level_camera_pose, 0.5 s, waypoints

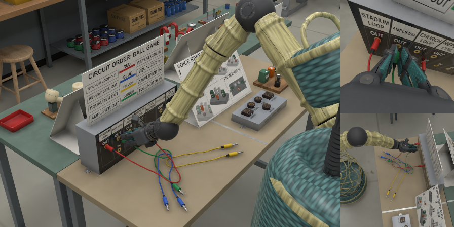R -163 1002 1358, -63 58 52, 63 -1 77, 14. Camera 1139, 0 55 84, 100 0 0
R459751589437558552563499577014

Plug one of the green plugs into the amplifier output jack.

R458750590435554554563499577000
